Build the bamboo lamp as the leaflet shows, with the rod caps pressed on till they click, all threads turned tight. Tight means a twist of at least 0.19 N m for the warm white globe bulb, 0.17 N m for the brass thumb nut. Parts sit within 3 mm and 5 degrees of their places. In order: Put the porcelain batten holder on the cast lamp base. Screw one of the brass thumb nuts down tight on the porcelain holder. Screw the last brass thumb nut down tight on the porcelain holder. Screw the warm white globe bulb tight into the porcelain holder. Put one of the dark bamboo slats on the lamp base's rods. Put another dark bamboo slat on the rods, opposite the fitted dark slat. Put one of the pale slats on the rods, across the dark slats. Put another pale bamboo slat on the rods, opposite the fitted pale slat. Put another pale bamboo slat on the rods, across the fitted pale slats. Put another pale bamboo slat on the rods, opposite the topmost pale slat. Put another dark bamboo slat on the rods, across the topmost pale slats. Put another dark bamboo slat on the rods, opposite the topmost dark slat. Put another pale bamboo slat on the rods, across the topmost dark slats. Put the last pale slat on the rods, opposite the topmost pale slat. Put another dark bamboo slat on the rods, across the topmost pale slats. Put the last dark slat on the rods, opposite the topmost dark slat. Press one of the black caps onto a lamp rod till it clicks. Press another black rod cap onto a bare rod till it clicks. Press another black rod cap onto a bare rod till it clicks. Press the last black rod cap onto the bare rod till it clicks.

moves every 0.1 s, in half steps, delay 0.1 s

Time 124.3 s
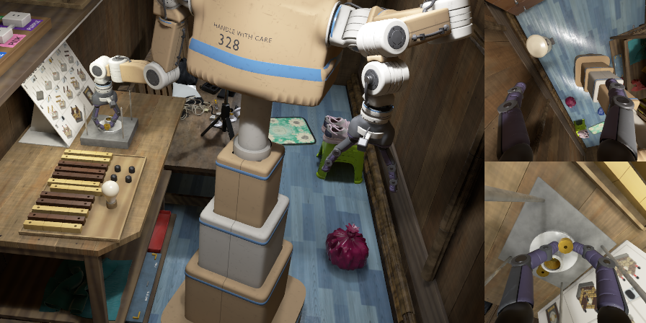C535 R395761669500600499415500447018t500483645i500517646e453688638 L580662474500600500408500540126t500575646i500426647e617585511

hold
R502502503
hold
R506500501
R504498502
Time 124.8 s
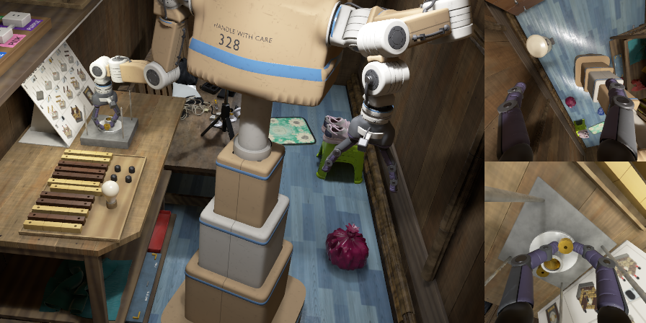C535 R395762670500600500415500447018t500483645i500517646e453688638 L580662474500600500408500540126t500575646i500426647e617585511

R501500502
R501502502
hold
R501504502
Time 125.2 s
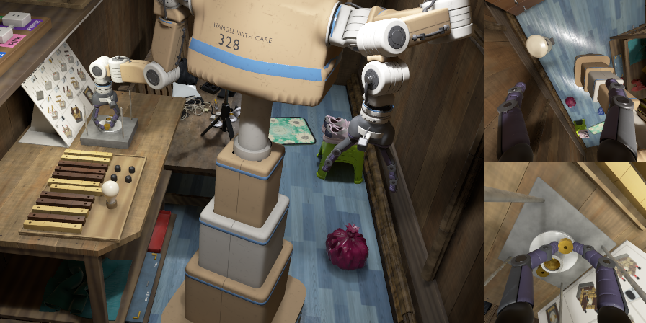C535 R395762669500600500415500447018t500483645i500517646e453688638 L580662474500600500408500540126t500575646i500426647e617585511

R503504500
R504500499
R502500499
hold
R501502502
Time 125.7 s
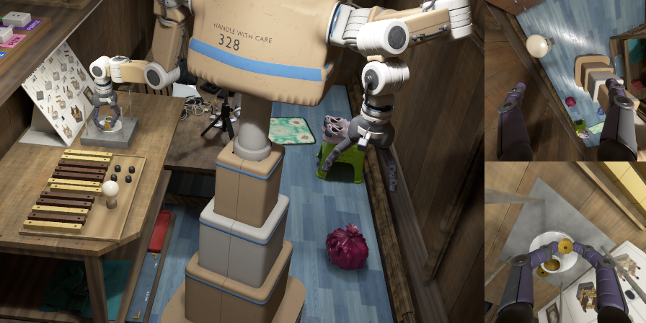C535 R395762669500600500415500447017t500483645i500517646e453688638 L580662474500600500408500540126t500575646i500426647e617585511

hold
R503504500
R502502499
R500500497
R502500499
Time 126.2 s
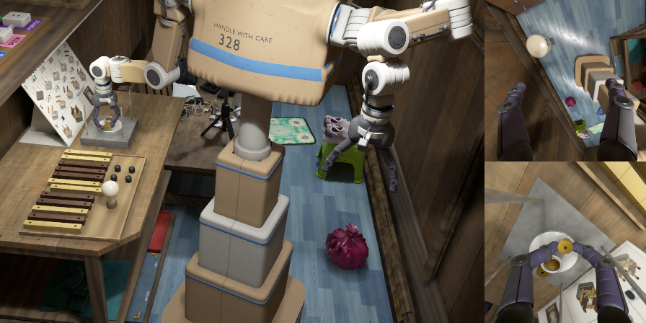C535 R395762669500600500415500447017t500483645i500517646e453688638 L580662474500600500408500540126t500575646i500426647e617585511

hold
R500502500
R500504500
hold
R502502499
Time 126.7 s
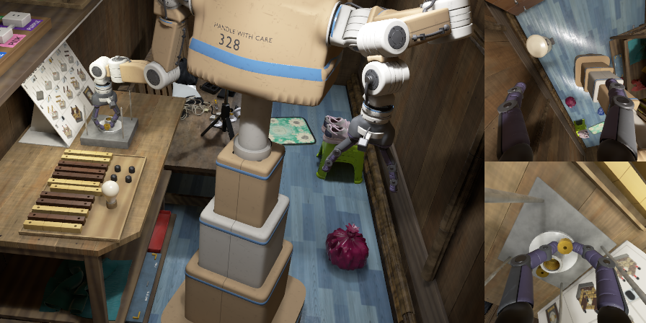C535 R395762669500600500415500447017t500483645i500517646e453688638 L580662474500600500408500540126t500575646i500426647e617585511

R499500498
hold
R498502501
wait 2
R500502500
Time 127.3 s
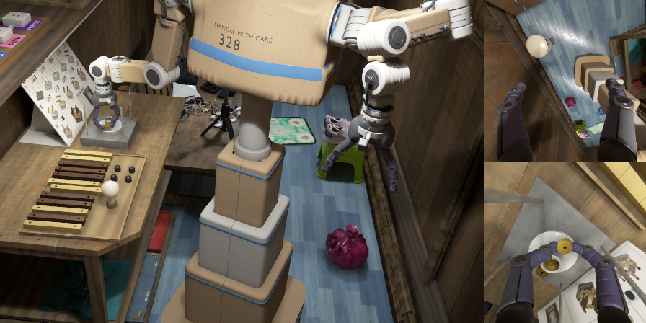C535 R395762669500600500415500447017t500482645i500516646e452688638 L580662474500600500408500540126t500575646i500426647e617585511

R497500500
hold
R498500501
hold
R500502503
R500504503
R498502501
R497500502
R498500504
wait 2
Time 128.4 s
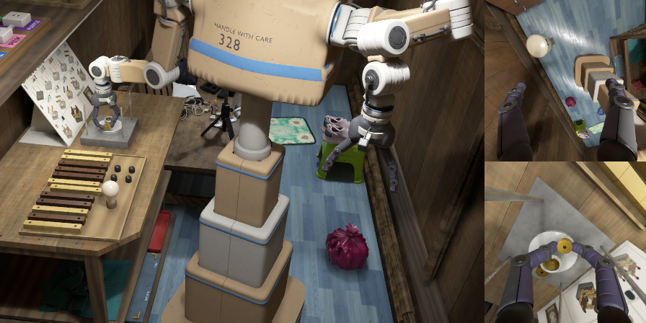C535 R395762669500600500415500447017t500482645i500516646e452688638 L580662474500600500408500540126t500575646i500426647e617585511

R500502503
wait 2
R496498505
R498500504
hold
R500502503i500483494
